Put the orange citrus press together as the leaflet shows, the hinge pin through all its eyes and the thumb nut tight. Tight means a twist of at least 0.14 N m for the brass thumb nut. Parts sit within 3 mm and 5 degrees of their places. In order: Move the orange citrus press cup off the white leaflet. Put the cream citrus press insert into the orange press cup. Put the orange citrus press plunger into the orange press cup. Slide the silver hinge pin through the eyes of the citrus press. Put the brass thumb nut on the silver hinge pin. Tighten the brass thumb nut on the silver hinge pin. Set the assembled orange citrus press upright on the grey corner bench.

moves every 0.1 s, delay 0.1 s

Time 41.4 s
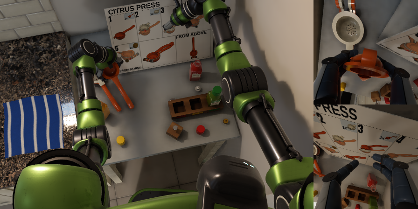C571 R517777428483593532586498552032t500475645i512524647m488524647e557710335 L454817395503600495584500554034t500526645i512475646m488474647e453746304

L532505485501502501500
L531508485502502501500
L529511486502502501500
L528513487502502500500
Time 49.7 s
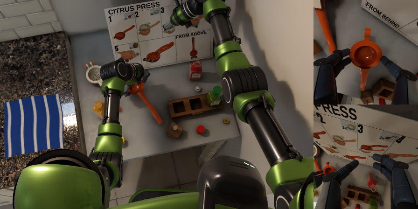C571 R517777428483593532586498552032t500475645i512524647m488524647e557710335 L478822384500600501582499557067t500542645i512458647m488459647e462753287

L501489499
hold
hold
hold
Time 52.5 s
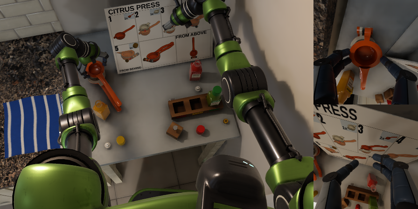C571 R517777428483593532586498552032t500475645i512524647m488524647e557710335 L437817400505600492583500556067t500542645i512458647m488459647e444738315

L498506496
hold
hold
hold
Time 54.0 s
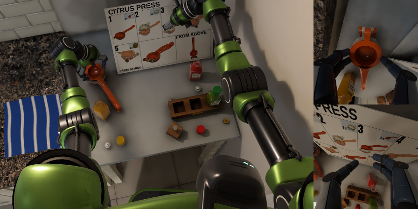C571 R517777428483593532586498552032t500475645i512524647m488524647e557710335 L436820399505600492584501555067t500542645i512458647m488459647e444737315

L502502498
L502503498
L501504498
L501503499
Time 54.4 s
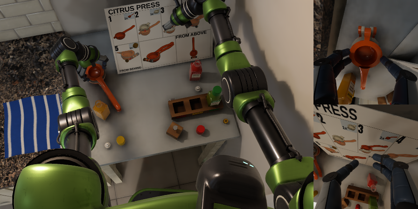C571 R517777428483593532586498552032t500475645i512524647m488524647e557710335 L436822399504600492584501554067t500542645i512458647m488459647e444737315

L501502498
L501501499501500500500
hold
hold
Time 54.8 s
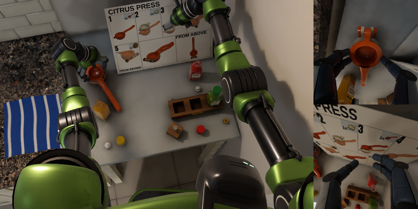C571 R517777428483593532586498552032t500475645i512524647m488524647e557710335 L436823399504600492584500554067t500542645i512458647m488459647e444737316

L501498498
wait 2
L501497498
L501495498499500500500
L501493499497500500500
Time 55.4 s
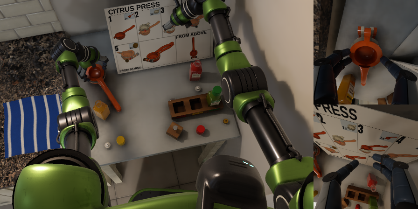C571 R517777428483593532586498552032t500475645i512524647m488524647e557710335 L436823399505600493584500554066t500542645i512458647m488460647e444737316

L500492500496500499500
L500495500495500499500t500509503i500495502m500494502
L501499498500500500500
Lt500514504i500489503
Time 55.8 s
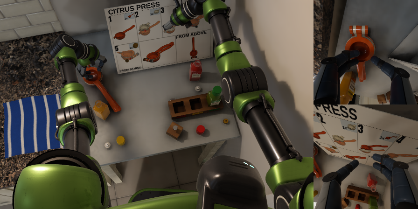C571 R517777428483593532586498552032t500475645i512524647m488524647e557710335 L436821399506599489584502554026t500520642i512478644m488476645e443734318

L502500497
Lm500499500
hold
Lt500498500i500502500m500502500
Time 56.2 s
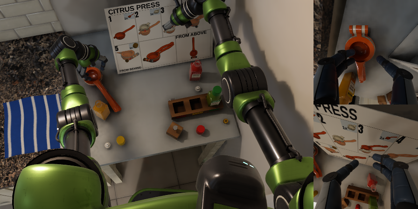C571 R517777428483593532586498552032t500475645i512524647m488524647e557710335 L436822399505599490584501554050t500534646i512467647m488467647e443736317

L502495499t500495500i500505500m500505500
L503491498t500495500
L511486492500503500500t500495500i500505500m500505500
L521483485501506501500t500495499i500503499m500504499
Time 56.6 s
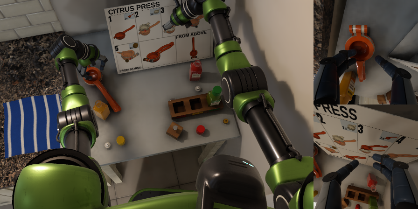C571 R517777428483593532586498552032t500475645i512524647m488524647e557710335 L436821399505599490584501554043t500531646i512471647m488471647e443736316

L536483476501511501500t500499500i500501500m500502500
L548485468501515501500t500499500i500501500
L558488462500518500500
L562492458501519500500
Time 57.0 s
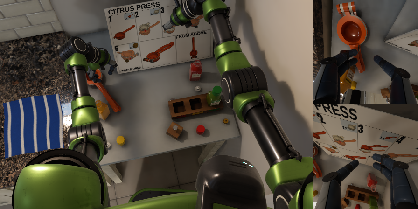C571 R517777428483593532586498552032t500475645i512524647m488524647e557710335 L446815393503600491590501544037t500527645i512473646m488474647e450744307

L564494457501519500500
L564496455501519500500
L564496455501520499500
L563496454502520499500
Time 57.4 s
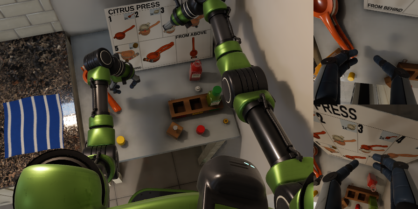C571 R517777428483593532586498552032t500475645i512524647m488524647e557710335 L471813376500600492598502520037t500527646i512473646m488474647e459751292

L562495453502520499500
L562495452502520499500
L561496451502520498500
L560497451503521498500
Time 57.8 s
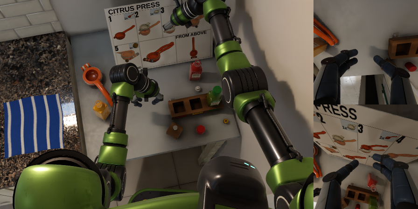C571 R517777428483593532586498552032t500475645i512524647m488524647e557710335 L493811360499600495600501495036t500527646i512474646m488474647e464755279

L556499453503520498500
L551500455503519499500
L541501463502515499500
L530502472501511499500
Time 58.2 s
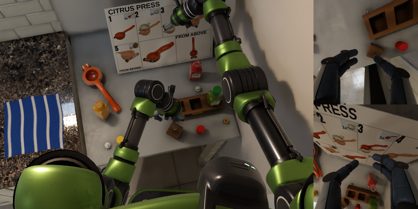C571 R517777428483593532586498552032t500475645i512524647m488524647e557709335 L512811344499600499596501472036t500527646i512474646m488474647e465756269

L518502483500506499500
L508501492500503499500
hold
hold
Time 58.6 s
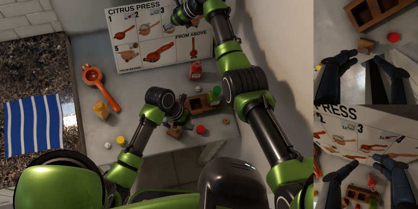C571 R517777428483593532586498552032t500475645i512524647m488524647e557709335 L518812339499600500593501464036t500527646i512474646m488474647e464757266

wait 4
L500500499
hold
hold
L500504500
L500509500
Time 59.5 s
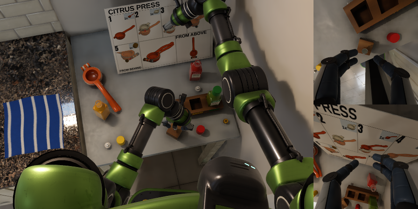C571 R517777428483593532586498552032t500475645i512524647m488524647e557709335 L518812339500600500593500464036t500527646i512474646m488474647e464757266

L500515500
L500519500
L500519500
L500516500
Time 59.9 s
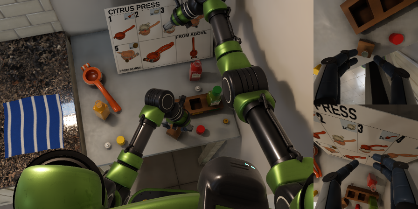C571 R517777428483593532586498552032t500475645i512524647m488524647e557709335 L518817339500600500593500464036t500527646i512474646m488474647e465757267

L500512499
L500508499
hold
hold
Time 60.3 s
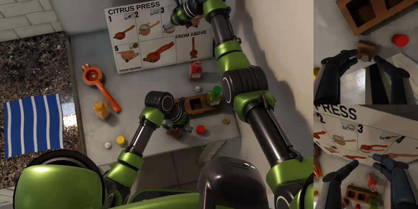C571 R517777428483593532586498552032t500475645i512524647m488524647e557709335 L518822339500600500593500464036t500527646i512474646m488474647e465757267

hold
Lt500496500i500504500m500505500
Lt500495500i500505500m500506500
Lt500495500
Lt500495500i500505500m500506500
Lt500495500i500505500m500506500
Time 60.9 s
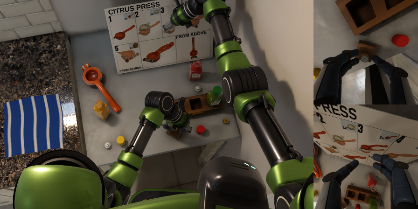C571 R517777428483593532586498552032t500475645i512524647m488524647e557709335 L518822339500600500593500464028t500523646i512477646m488478647e465757267

Lt500495500m500506500
Lt500495500i500505500m500506500
Lt500495500i500505500m500506500
Lt500495500i500505500m500506500
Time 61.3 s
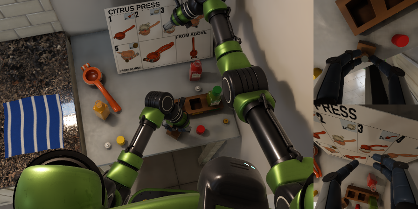C571 R517777428483593532586498552032t500475645i512524647m488524647e557709335 L518822339500600500593500464017t500517646i512482646m488485647e465757267

Lt500495500i500505500m500506500
Lt500500499i500505500m500501499
Lt500496498i500503499m500504498
Lt500488494i500508496m500510495
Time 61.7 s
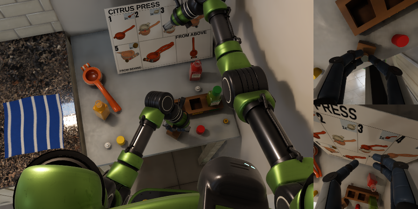C571 R517777428483593532586498552032t500475645i512524647m488524647e557709335 L518822339500600500593500464010t500514646i512487647m488488648e465757267

Lt500480491i500512494m500515494
Lt500485493i500510495m500511495
Lt500486494i500511496
Lt500487495
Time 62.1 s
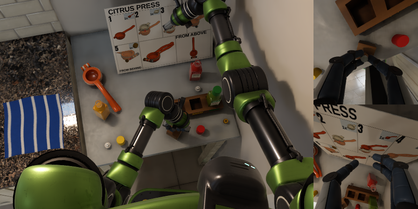C571 R517777428483593532586498552032t500475645i512524647m488524647e557709335 L518822339500600500593500464006t500512644i512487646m488490646e465757267

Lm500511496
R501499497t500496500i500504500m500504500
R504501492501501499500t500488500i500512500m500512500 L500497499
R509503484501503499500t500480500i500520500m500520500 L500494499
R516506472502506498500t500475500i500526500m500526500 L500489499
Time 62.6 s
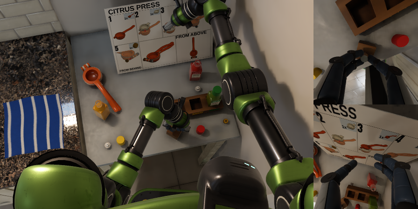C571 R517777427484593532586497552039t500471646i512527647m488527647e557711334 L518822339500600500593500464006t500512645i512487646m488490646e465757267

R522507463504508497500t500479500i500521500m500521500 L501485499
R528508451506510495500 L501480499
R532509443507512495500i500506499m500506499 L500476498
R535509437507513494500 L499472501501502499500
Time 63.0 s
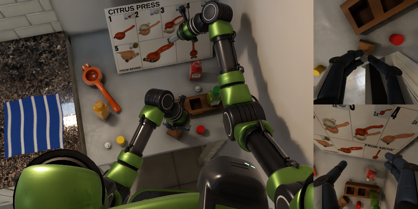C571 R524780417490592537590493544089t500446646i512552647m488552647e561731318 L518817339500600500593500464006t500512645i512487646m488490646e465757267

R535508435508513494500 L497470504504504498500
R532507438508513495500 L494471513509510494500
R529506444507512495500 L491475521515516491500
R523505456505509496500 L489481531521523488500
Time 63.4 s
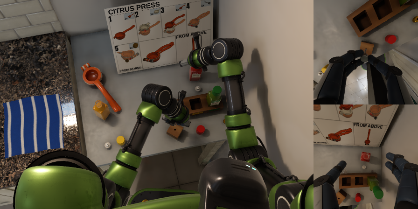C571 R538783392503588547595483526093t500444646i512555646m488555646e566749291 L517806342505600507590499457006t500512645i512487646m488490646e464757267

R516503468503506497500 L489485540526527486500
R509502482502504498500 L492486547529530485500i500512495
L495485550530532485500
L498483551531533486500
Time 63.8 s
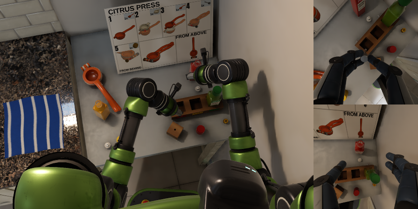C571 R543784382509586550596479519093t500444646i512555646m488555646e568754275 L514801354524593529575501434006t500512645i512487646m488490646e464757268

L499482551532532488500
R500499498 L499480549532532488500
L499479546532532488500
L499478541533532488500
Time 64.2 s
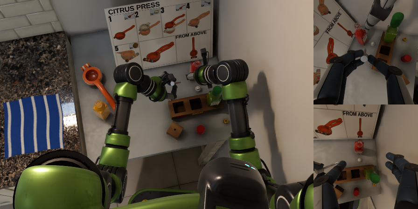C571 R544784382510586550596478518093t500444646i512555646m488555646e568755275 L514794375556569545542524412006t500512645i512487646m488490646e464755278

L501478537533531488500
L505476531533531488500
L509474527533531488500
L511472523533531488500
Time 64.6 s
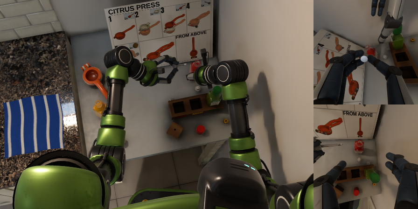C571 R544784382510586550596478518093t500444646i512555646m488555646e568755275 L516785388582541541514554417006t500512645i512487646m488490646e463751292

L513471521533530488500t500487494i500513494
L515470519533530488500
L516469517533530488500t500485493i500515493m500512494
L516470515531529489500t500483492i500516493m500514494
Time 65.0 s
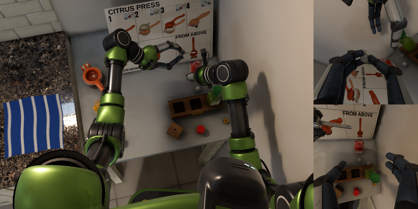C571 R544784382510586550596478518093t500444646i512555646m488555646e568755274 L521775396597515518498582443006t500512645i512487646m488491646e463744308

L515472513529527490500t500482491i500517492m500515493
L512477510524521492500
L509482506517515494500
L505489502510509497500t500487494i500513494m500511495
